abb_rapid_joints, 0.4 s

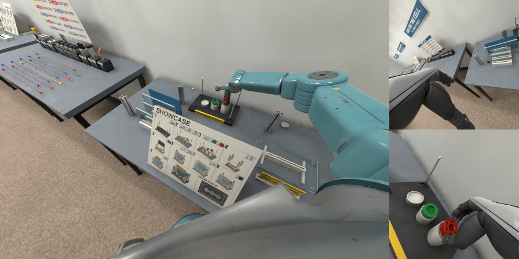R joints 83 43 -101 60 55 -47 67, 643 -417 886, 0 0 -100, 87 -49 0, 36, tips 15 20 124, 24 71 126, 6 72 126. L joints 67 70 -19 118 77 -105 34, 423 377 1213, 0 0 -100, -100 0 0, 96, tips 15 12 123, 21 -106 124, 4 -106 125. Torso joints 342. Base. Head -20 52. Camera 127 -26 1391, 58 -21 -79, -34 -94 0
T_ROB_R: MoveAbsJ [83.2,43.2,-101.3,59.7,55.0,-47.2,67.3], vmax, fine, tool0;
T_ROB_R: g_MoveTo 35.8;
T_ROB_R: Set_thumb [14.6,20.5,124.3];
T_ROB_R: Set_index [24.0,71.0,125.7];
T_ROB_R: Set_middle [6.0,71.5,125.5];
T_ROB_L: MoveAbsJ [67.1,70.3,-18.5,118.4,77.4,-104.6,34.1], vmax, fine, tool0;
T_ROB_L: g_MoveTo 96.0;
T_ROB_L: Set_thumb [15.2,12.0,123.1];
T_ROB_L: Set_index [21.2,-105.7,124.2];
T_ROB_L: Set_middle [4.1,-106.2,125.3];
Set_torso [341.8];
Set_base [0.0,0.0,0.0];
Set_head [-19.9,51.9];

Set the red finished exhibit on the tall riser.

T_ROB_R: MoveAbsJ [82.3,42.8,-101.2,58.8,54.8,-46.3,67.3], vmax, fine, tool0;
T_ROB_R: g_MoveTo 21.3;
T_ROB_R: Set_thumb [16.4,47.2,116.6];
T_ROB_R: Set_index [22.1,57.0,122.4];
T_ROB_R: Set_middle [5.8,57.9,120.3];
Set_base [0.0,0.1,0.0];
